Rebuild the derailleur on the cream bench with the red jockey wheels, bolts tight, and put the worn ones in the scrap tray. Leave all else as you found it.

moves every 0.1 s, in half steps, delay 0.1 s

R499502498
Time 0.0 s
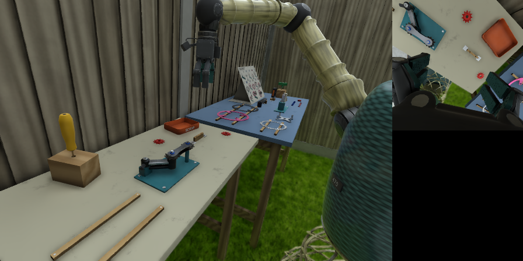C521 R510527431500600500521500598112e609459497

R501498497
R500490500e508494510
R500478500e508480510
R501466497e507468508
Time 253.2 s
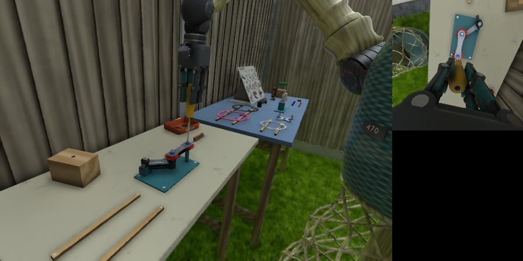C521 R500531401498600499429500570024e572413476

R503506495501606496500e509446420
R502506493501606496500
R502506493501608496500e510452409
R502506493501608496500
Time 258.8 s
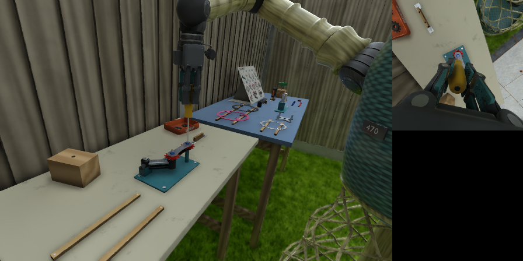C521 R498531400500600500526500404024e562444497

R501504502500544500500
R501504502500552500500
R501504502500554500500e505488494
R502504501500554500500
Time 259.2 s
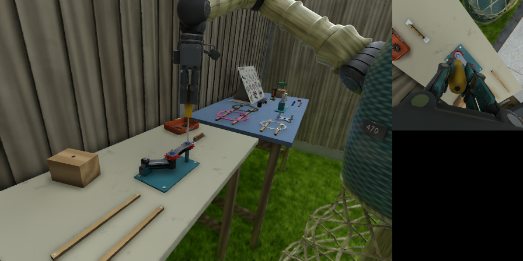C521 R498531401500600500492500400024e563442497

R501504502500554500500
R502504501502554499500
R502504499502554499500
R502504501501554498500e503482489
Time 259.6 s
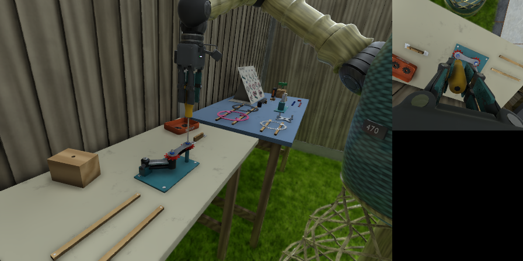C521 R498531401499600499453499412024e564438495

R502504501499554498500
R502504501500552500500
R502504501502552499500
R502504499501554498500e506478484
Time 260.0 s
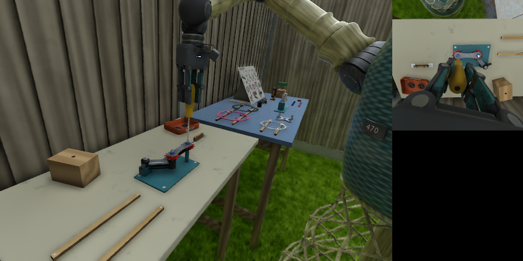C521 R499531401499600499421499438024e566434493

R502504499501554498500
R502504501502554499500e506478484
R504504501502554499500
R504504501501554498500
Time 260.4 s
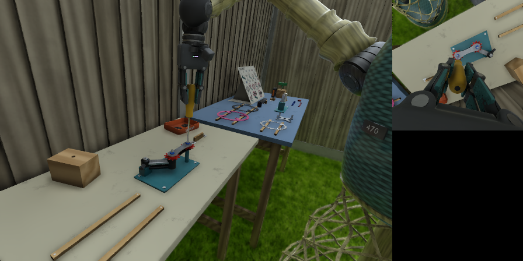C521 R499531401499600499403499476024e568429490

R504504499503552497500
R504504499503552497500e501474475
R504504499503552497500
R504504499501552498500
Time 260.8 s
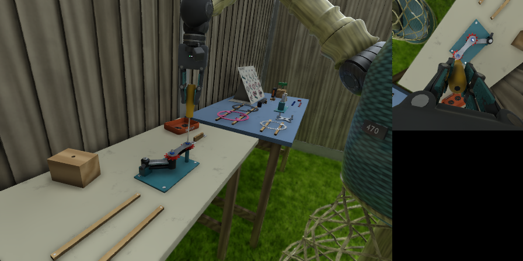C521 R499531401499600499401499516024e569424486

R504504499501554498500
R504504499501554498500e504474472
R503504497501554496500
R503504497501552496500
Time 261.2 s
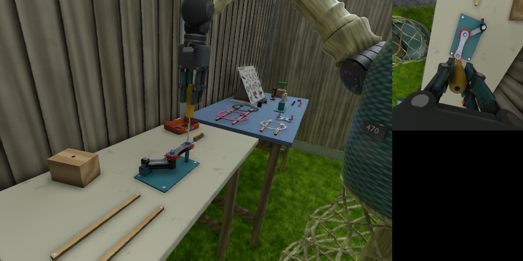C521 R500531401498600499416499555024e571418481

R503504497501552496500e503474468
R505504496501554498500
R503504497501554496500
R503504497501552496500e502476464
